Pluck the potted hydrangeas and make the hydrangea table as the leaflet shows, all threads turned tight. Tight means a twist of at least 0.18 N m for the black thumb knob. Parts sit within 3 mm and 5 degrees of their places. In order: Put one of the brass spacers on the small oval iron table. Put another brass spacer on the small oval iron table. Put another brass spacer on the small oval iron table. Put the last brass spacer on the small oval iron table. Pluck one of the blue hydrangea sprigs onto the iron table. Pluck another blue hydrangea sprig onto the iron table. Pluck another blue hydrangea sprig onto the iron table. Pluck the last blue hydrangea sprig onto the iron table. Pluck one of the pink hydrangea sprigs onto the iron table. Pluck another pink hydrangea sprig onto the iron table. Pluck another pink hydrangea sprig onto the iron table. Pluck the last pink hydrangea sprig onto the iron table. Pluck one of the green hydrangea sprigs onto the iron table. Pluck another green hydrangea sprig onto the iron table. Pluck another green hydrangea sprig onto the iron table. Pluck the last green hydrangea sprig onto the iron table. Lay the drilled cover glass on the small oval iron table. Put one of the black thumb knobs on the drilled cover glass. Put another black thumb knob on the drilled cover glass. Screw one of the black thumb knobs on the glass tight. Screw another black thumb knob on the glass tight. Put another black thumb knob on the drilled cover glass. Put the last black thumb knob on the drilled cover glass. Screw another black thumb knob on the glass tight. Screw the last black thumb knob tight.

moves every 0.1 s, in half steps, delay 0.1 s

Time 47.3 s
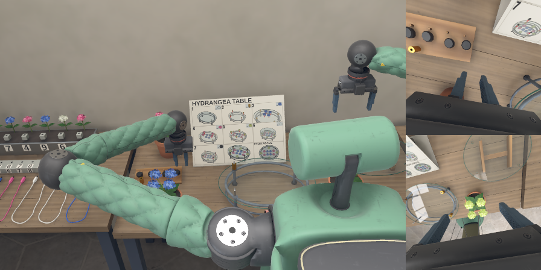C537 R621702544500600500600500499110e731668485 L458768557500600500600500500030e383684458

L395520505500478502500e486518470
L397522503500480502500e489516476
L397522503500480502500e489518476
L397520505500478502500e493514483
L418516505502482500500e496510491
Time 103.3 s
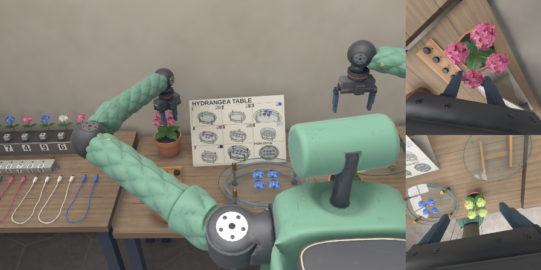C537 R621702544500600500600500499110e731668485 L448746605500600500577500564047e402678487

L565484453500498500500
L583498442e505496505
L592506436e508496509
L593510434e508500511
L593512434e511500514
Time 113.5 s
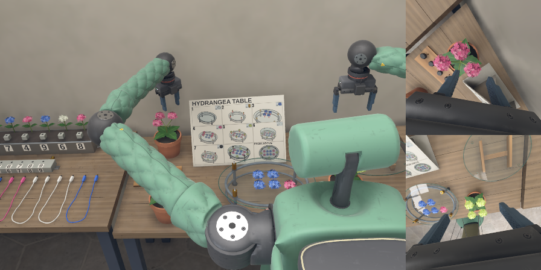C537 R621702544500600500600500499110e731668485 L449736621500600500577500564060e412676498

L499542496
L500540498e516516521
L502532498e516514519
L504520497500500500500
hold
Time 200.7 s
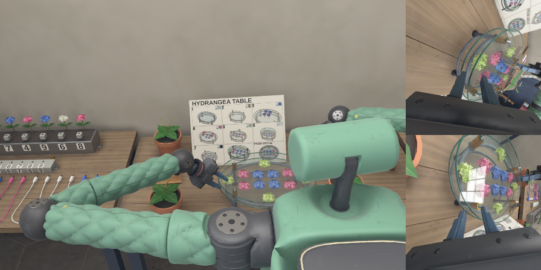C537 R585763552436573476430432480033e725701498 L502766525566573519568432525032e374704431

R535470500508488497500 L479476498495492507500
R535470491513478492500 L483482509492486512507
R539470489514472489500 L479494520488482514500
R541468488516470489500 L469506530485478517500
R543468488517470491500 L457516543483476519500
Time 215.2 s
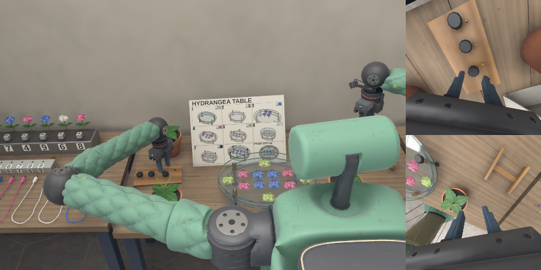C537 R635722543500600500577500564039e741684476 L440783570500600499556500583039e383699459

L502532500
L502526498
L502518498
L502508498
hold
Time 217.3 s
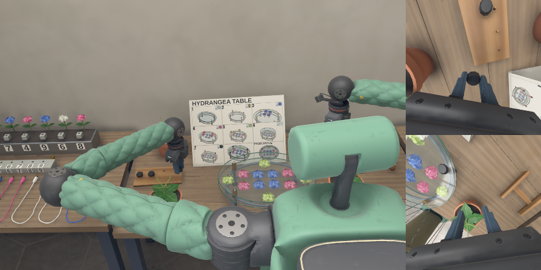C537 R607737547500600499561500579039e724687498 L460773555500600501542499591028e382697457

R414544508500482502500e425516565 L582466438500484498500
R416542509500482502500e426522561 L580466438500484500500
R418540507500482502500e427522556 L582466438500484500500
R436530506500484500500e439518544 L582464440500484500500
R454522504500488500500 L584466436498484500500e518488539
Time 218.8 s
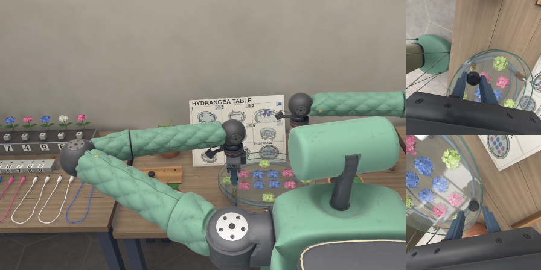C537 R577752550500600499542500591039e698692518 L513752514500600500505500600028e393687477

hold
hold
R504498499
hold
R504498497
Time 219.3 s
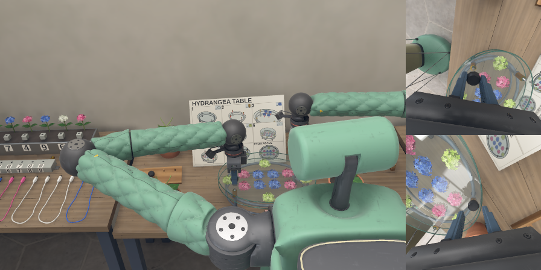C537 R577752550500600499542500591039e699692518 L513752514500600500505500600028e393687477

hold
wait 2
R502514498 L502516498
R502530498 L502534498
R502536500 L502536500
R502536498 L502532500e501512508
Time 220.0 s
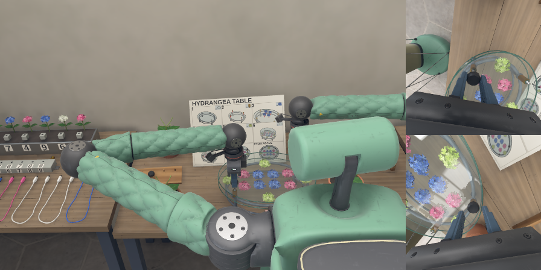C537 R577757550500600500542500591039e699694518 L513757514500600500505500600028e393689478

R502530498 L504522497
R502520498 L503512495
R504510497 L502510498
L502508498
R502498498 L502504498
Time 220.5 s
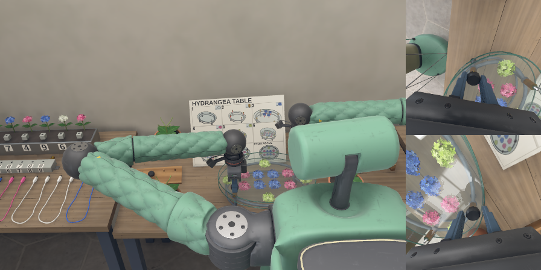C537 R578763550500600500542500591039e699697519 L513763514500600500505500600028e394691479

hold
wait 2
R502496498500546500461 L502500498500548500500
R502496498502592500500 L502500498500594500500e503500506
R502498498502606500500 L502500498500608500500
R502498500500608502500 L502500498500608500500
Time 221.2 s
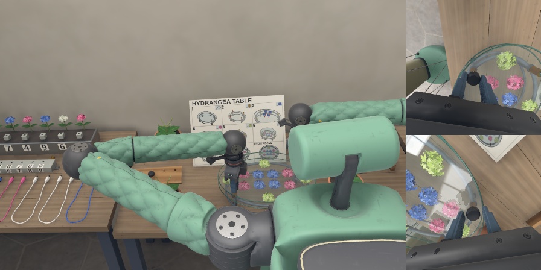C537 R577763550501600500570500571036e699698519 L513763514500600500539500592028e394691479

R502498500500608502500e496508503 L502500500500610500500e503500506
R502498500500608500500 L502500500500610500500
R502498500500610500500 L502500500500612500500
R502498500500610500500e496504503 L502500500500610500500e501500504
R502498500500610500500 L502500500500610500500
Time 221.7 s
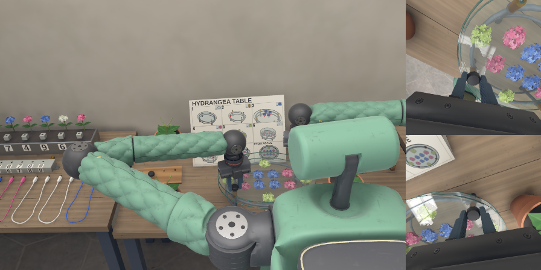C537 R577763550500600500597500477028e699699519 L513763514500600500599500514028e394691479

R504498499502610500500 L502500500500612500500e501500504
R504498499502610500500 L502500500500612500500
R504498499500608500500 L502500500500610500500e501500504
R504498499500610500500 L502500500500612500500
R504498499500610500500e494500503 L502500500500612500500e501500504
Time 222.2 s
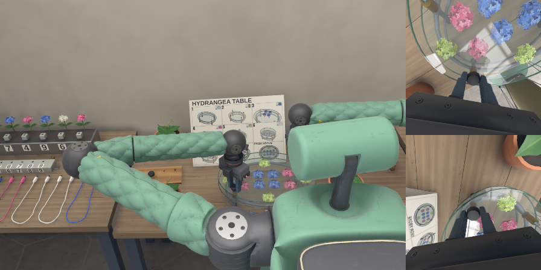C537 R577763550500600500530500404028e699700519 L513763514500600500562500422028e394690479

R504496499500610500500 L502500500500612500500
R504496497500608498500 L502500498500610500500
R504496497500608498500 L502500498500610500500e503500504
R504496497500610500500 L502500498500612500500
R504496497500612500500e496504503 L502500498500612500500
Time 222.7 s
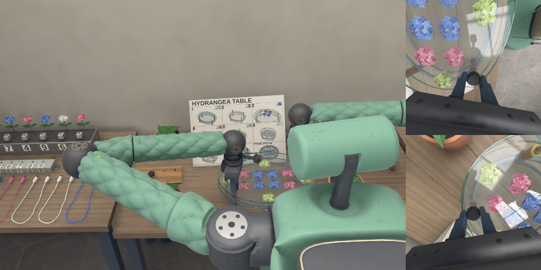C537 R577763550500600500433500425028e699700519 L513763514500600500464500407028e394690479

R504496497500608500500 L502500498500610500500
R504496497500608500500 L502500498500610500500e507500507
R504496497500610498500e495504505 L502500498500610500500
R504496497500608498500 L502498498500608500500
R502496498500610500500 L502498498500612500500
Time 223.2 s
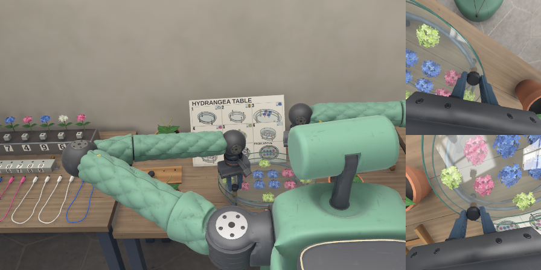C537 R577763550500600500402500520028e699700518 L513763514500600500401500484028e394689479

R502496498500608500500e495504505 L502498498500610500500e503500506
R502496498500610500500 L502498498502610500500
R502496498500610500500 L502498498502610500500
R502496498500596500510e494504503 L502498498500596500510e507500507
R502496498500518500509 L502498498500518502509
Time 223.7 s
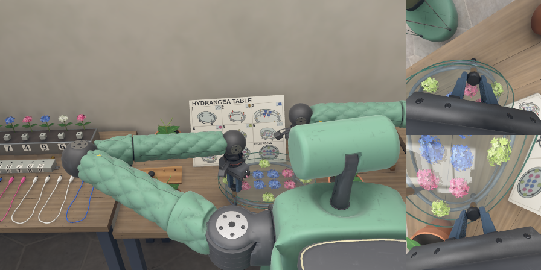C537 R577764550500600500467500595028e699701518 L513763514501600500437500577028e394690478

R502496498500432500500 L502498498500434500500
R502496498500396500500 L502498498500398500500e503504506
R502498498500388500500 L502498498500388500500
R502498498500390500500e495500505 L502496500500390500500e503502506
R502498498500388500500 L502498498500388500500
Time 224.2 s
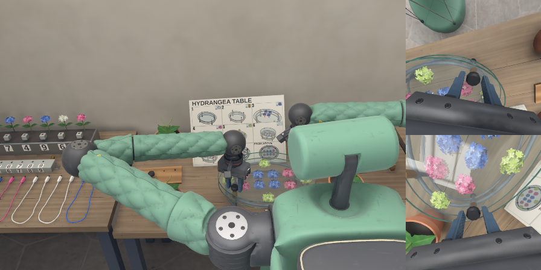C537 R577763550500600500428500569037e699700518 L513764514500600500409500541037e394689479

R502496498500390500500 L502496498500388502500e508502509
R502500498500390500500e498504502 L502498498500388502500
R502498500500390500500 L502496500500390500500
R502496500500390500500 L502496498500392500500
R502498498500390500500e496502503 L502498498500390500500e501502504
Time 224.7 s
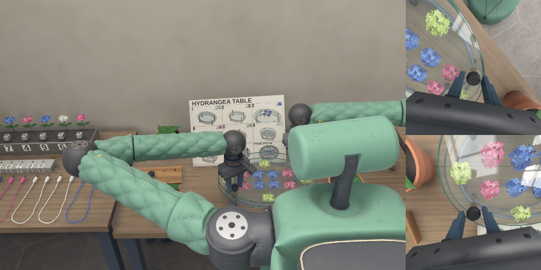C537 R577763550500600500404500472037e699700519 L513764514500600500420500440037e394690479

R502498498500390502500 L504498497500388500500
R502496498500390502500 L504496497500390500500
R504498497500390500500e494502503 L502496498500390500500e505504505
R502498498500390500500 L502498498500390500500
R502496498500390500500 L502498498500392500500e503502506
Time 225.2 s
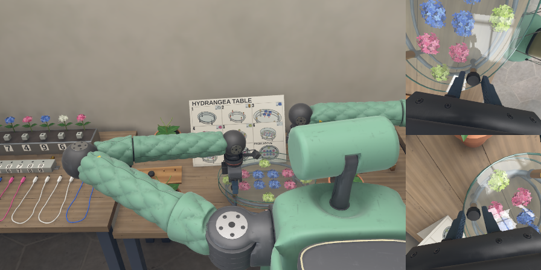C537 R577763550500600500477500403037e699699518 L513763514500600500512500401037e394690478

R502496498500390500500 L502498498500390500500
R502496498500392500500 L502498500500390500500e503504506
R502498498500390500500 L502498498500390500500
R502498500500390500500e492500501 L502496498500390500500e501502504
R502498500500388500500 L502496498500390500500
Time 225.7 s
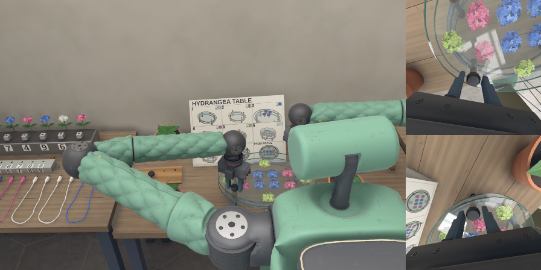C537 R577763550500600500572500431037e699699519 L513764514500600500592500460037e394691478

R502496498500390500500 L502496500500392500500
R502498498500390500500 L502498498500390500500e503504506
R502498498500390500500 L502498498500388500500
R502498498500388500500e495500505 L502496498500388500500e505502505
R502498498500390500500 L502498500500390500500
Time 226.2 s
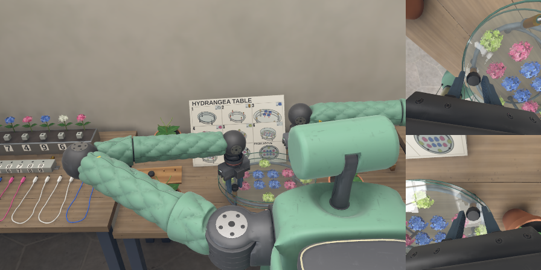C537 R577763550500600500596500528037e699699519 L513764514500600500580500560037e394691479

R502496498500390500500 L504496499500390500500e505504507
R502496498500406500463 L504496497500406500463
R502496500500480500500 L502496498500480500500
R502498498500566500500e494502503 L502498498500564500500e503500506
R502498498500604500500 L502498498502604500500
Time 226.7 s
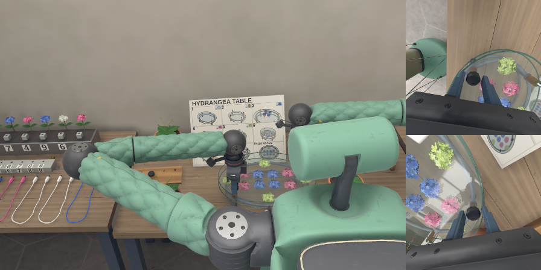C537 R577763550500600500550500586029e699699519 L513763514500600500518500598030e394692479

R502498498500610500500 L502498498500610500500e501498504
R502498498500612500500 L502498498500612500500
R504498497500612500500e496504503 L502498500500612500500e503500506
R504498497500610500500 L502498500500610500500
R504498497500610500500 L502498500502610500500e505500505
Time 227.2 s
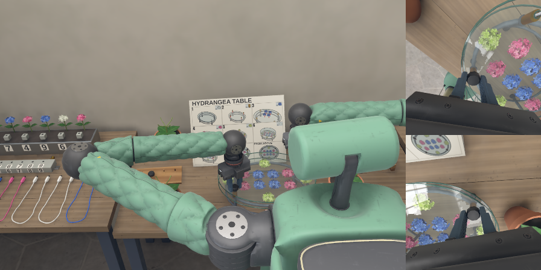C537 R577763550500600500600500502028e699699519 L513763514500600500593500537028e394691479

R502498498500612500500 L502498500502612500500
R502498498500612500500e494502503 L502498500500612500500
R502498498500610500500 L502498500500610500500
R504498497500612500500 L502498500500612500500e503498506
R504498497500608500500 L502498500500608500500
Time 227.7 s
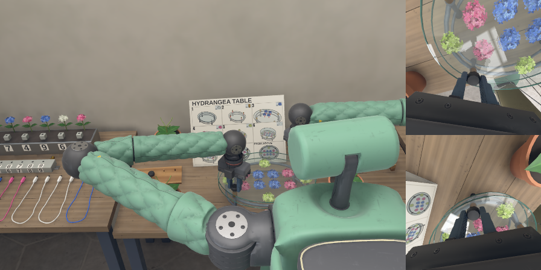C537 R577763550500600500551500414028e699699519 L513764514500600500578500437028e394691479

R504498497500610500500 L502498500500608500500e501500504
R502498498500612500500 L502498498500612500500
R502498498500610498500e493502505 L502498498500612500500e505500505
R504498497500610500500 L502498498500610500500
R504498497500610500500 L502498498500608500500e501500504
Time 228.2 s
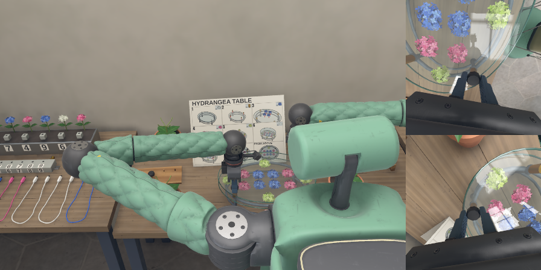C537 R577763550500600500451500413028e699699519 L513764514500600500484500401028e394690479

R504498497500612500500 L502498498500612500500
R504498497500610500500 L502496498500610500500
R504498497500612498500e493504505 L502496498500612500500e505500505
R504498497500610498500 L502496498500612500500
R504498497500610500500 L502496498500612500500e505498505
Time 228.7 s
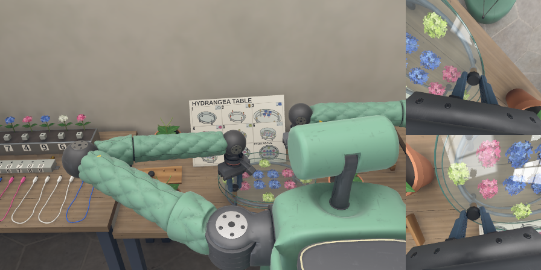C537 R577763550500600500400500498028e699700518 L513764514500600500407500463028e394690479

R504498497500602500500 L502496498500602500500
R504498497500564500500e493502505 L502496498500562500500
L502496498500522500500
hold
R504498497500500500500
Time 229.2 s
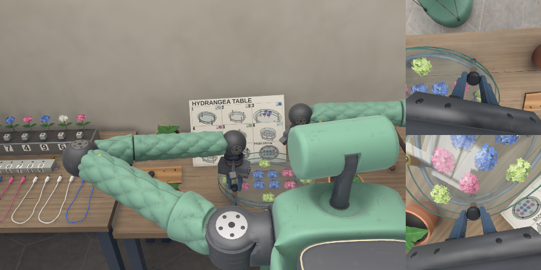C537 R577763550500600500422500563028e699700518 L513764514500600500405500532028e394689479

hold
R502498498500508500500 L502496498500508500500
R502498498500546500500 L502496498500546500500
R502498498500586500500 L502496498500588500500e505500505
R504498497500606500500 L502496498500608500500
R504498497500594500510e494504503 L502496498500594500510e505500505
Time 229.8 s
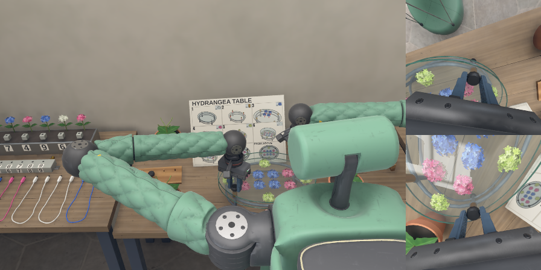C537 R577763550500600500448500586028e699701518 L513764514500600500422500563028e394689479

R504498497500516500509 L502496498500516500500
R502498498500436500500 L502496498500436500500
R502496500500396500500 L502498498500396500500e501502504
R502496500500388500500 L502498500500388500500
R502496498500388500500 L502496500500388500500
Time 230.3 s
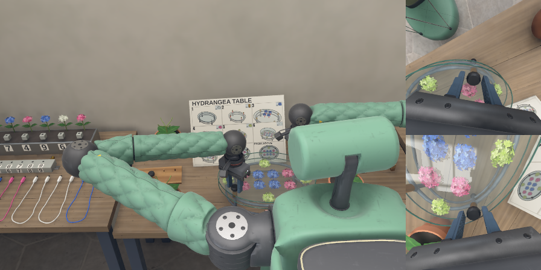C537 R578763550500600500444500583037e699700518 L513764514500600500419500559038e394689479

R502498498500392500500e492500503 L502498498500392500500e505504505
R500498498500388500500 L502498498500388500500
R502498498500390500500 L502496498500390500500e505502505
R502498498500392500500 L502496498500392502500
R502496498500392500500 L502496498500392502500
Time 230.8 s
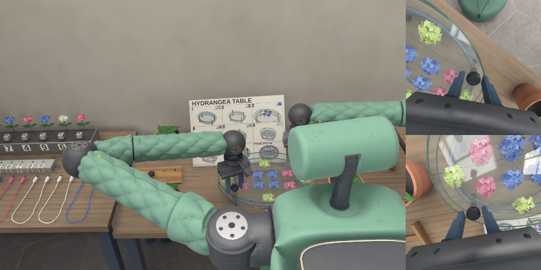C537 R577763550500600500400500491037e699700519 L513764514500600500409500458038e394690478

R502496498500390500500e497500505 L502498498500388500500e505504505
R502498498500392502500 L502498498500392500500
R502498498500388502500 L502498498500388500500
R504498499500388500500e494498501 L502498498500388500500e501502504
R502496500500388500500 L502498498500390500500
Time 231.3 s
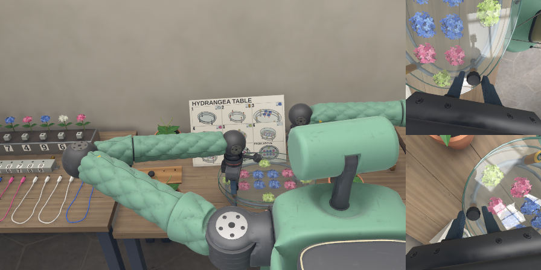C537 R577763550500600500456500410037e699700518 L513764514500600500490500400038e394691479

R502496498500388500500 L502496498500390500500
R502498498500390500500 L502498498500390500500e505504505
R502496498500390500500e496500503 L504496499500388500500
R502498498500390500500 L504496497500388500500
R502496498500390500500 L502496498500390500500
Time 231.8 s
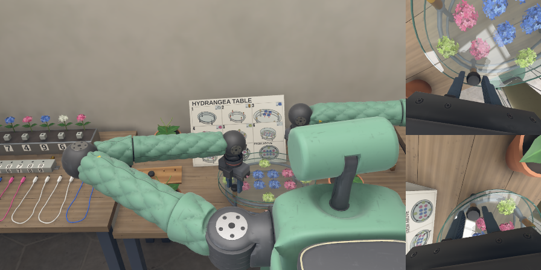C537 R577763550500600500556500417037e699699518 L513764514500600500581500442038e394690479

R502498498500390500500 L502498498500392500500e503504506
R502498500500390500500 L502498498500390500500
R502498498500390500500e494502503 L502498498500388500500e501502504
R502498498500388500500 L502498498500388500500
R502496498500388500500 L502496500500390500500
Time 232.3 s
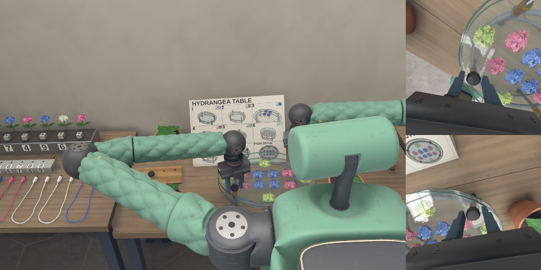C537 R577764550500600500600500507037e699699519 L513764514500600500591500541038e394691478

R502498498500390500500e494502503 L502498500500390500500e503502506
R502498500500392500500 L502496498500390500500
R502496498500404500463 L502496498500404500462
R502496498500482500500 L502498498500484500500e501502504
R502496498500566500500 L502496498500566500500
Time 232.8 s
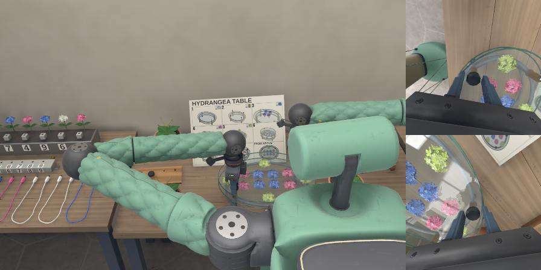C537 R577763550500600500547500588037e699698519 L513764514500600500514500599038e394692478

R502498498500606500500e496504503 L502496498502604500500
R502498500500610500500 L502496498502610500500e507498505
R502498500500610500500 L502496498500610502500
R502498500500610500500 L502496498500610500500
R504498499500612500500e496502501 L502496498500612500500e501500504
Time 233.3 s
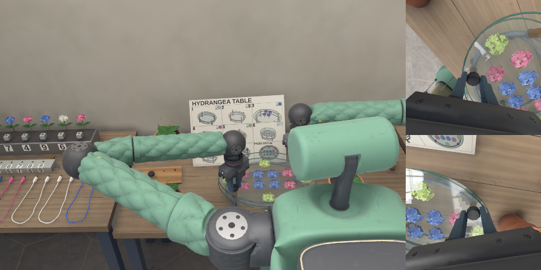C537 R577763550500600500597500523029e699699519 L513764514500600500583500555028e394691479

R502498500500610500500 L502496498500610500500
R504498499502608500500 L502496498500608500500e503498506
R504498499502610500500 L502496498500610500500
R504498499500608500500 L502496498500610500500e501498504
R504498499500612500500 L502496498500612500500
